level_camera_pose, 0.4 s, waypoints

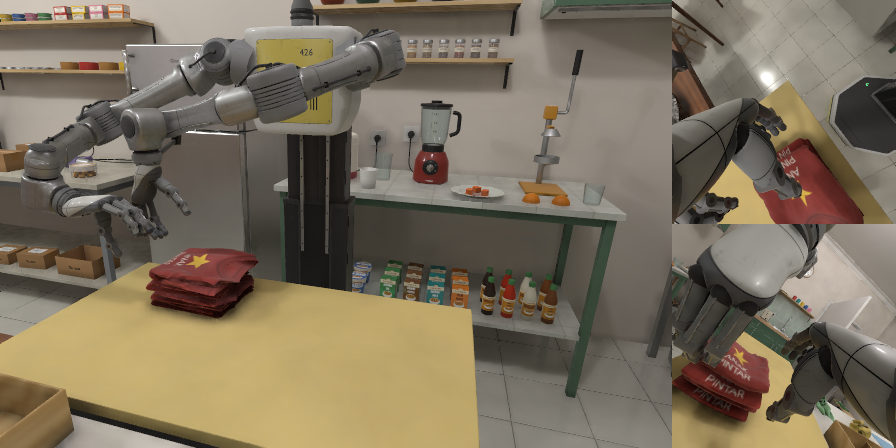R -444 325 861, 59 79 -18, 75 -61 -24, 84, tips 10 1 134, 25 101 136, 7 101 136, -11 101 131. L -390 315 972, 60 78 -17, 75 -63 -21, 85, tips 10 0 134, 25 -101 135, 7 -101 135, -11 -101 132. Base. Camera 472, 1 31 95, 100 -2 0
R389581465559579482575439476084t500500500i500500500m500500500r500500500 L402579493560578483575437479085t500500500i500500500m500500500r500500500 B500500500

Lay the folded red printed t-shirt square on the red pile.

R387577466559579482575439476084i500499500m500499500r500499500 L405572492556582486579442480084
